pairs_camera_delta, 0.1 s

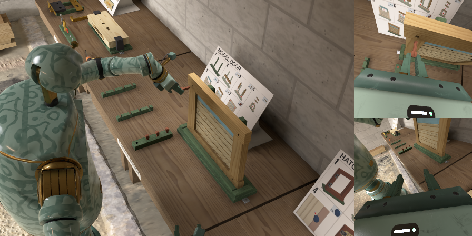R 32 327 1276, -6 -35 93, 100 -3 5, 54. L 9 -111 1727, 56 39 73, 47 57 -67, 13. Base. Camera 1323, 0 -76 -65

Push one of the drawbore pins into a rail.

R: position x=+0 y=+0 z=+0 | L: position x=+4 y=-3 z=+0 rotation rx=+0.2 ry=+0.0 rz=-0.1 grip=-13 | base forward=+0 left=+0 turn_left=+0.0
